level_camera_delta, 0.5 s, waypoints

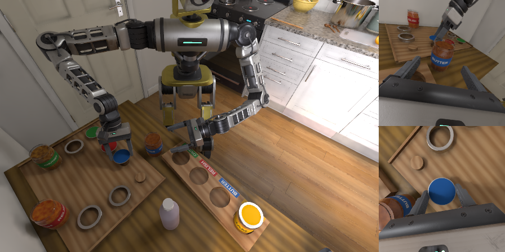R -242 618 373, 12 92 -38, -96 0 -29, 65. L -49 601 442, -95 26 -17, -18 -1 98, 101. Base. Camera 674, 3 76 65, 100 -4 0

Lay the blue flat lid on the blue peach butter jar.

R570432535501504500498 L500500500 B500500500
